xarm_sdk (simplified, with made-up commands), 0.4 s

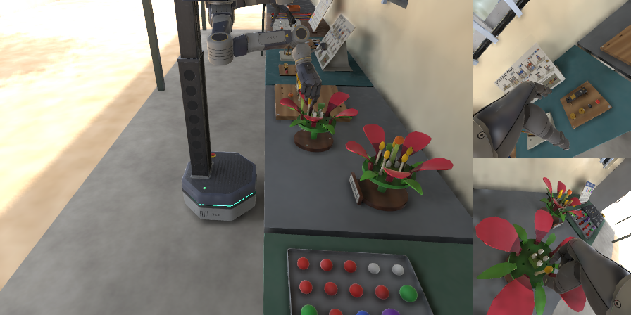R 456 -493 1019, -1 3 -100, 41 -91 -3, 15, tips 15 26 125, 15 69 126, 7 43 72, -10 40 65, -21 38 58. L 370 371 1112, -1 0 -100, -100 0 1, 96, tips 15 12 123, 21 -106 124, 4 -106 125, -13 -107 122, -28 -104 102. Base. Camera 272 -1591 1519, -8 81 -58, 100 9 -2
right.set_servo_cartesian([456.1, -492.6, 1018.6, -178.0, -0.3, 24.5])
right.set_gripper_position(133)
right.move_thumb(15.0, 25.9, 124.5)
right.move_index(15.1, 68.6, 125.9)
right.move_middle(6.7, 43.1, 72.2)
right.move_ring(-9.9, 40.1, 64.8)
right.move_little(-21.1, 38.0, 57.7)
left.set_servo_cartesian([370.3, 370.5, 1112.0, 179.6, 0.0, -89.9])
left.set_gripper_position(850)
left.move_thumb(15.1, 12.0, 123.1)
left.move_index(21.1, -105.7, 124.2)
left.move_middle(4.0, -106.2, 125.3)
left.move_ring(-12.5, -106.9, 121.5)
left.move_little(-28.1, -104.4, 102.2)
base.move(0.0, 0.0, 0.0)

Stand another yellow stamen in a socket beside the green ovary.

right.set_servo_cartesian([456.5, -492.5, 1030.9, -178.0, -0.3, 24.5])
right.move_thumb(15.1, 25.1, 124.5)
right.move_index(14.9, 68.4, 125.9)
right.move_middle(5.8, 43.1, 73.7)
right.move_ring(-10.0, 40.1, 66.2)
right.move_little(-21.2, 38.8, 59.3)
left.set_servo_cartesian([370.2, 370.5, 1112.0, 179.5, -0.1, -89.9])
base.move(-0.2, -0.2, 0.0)
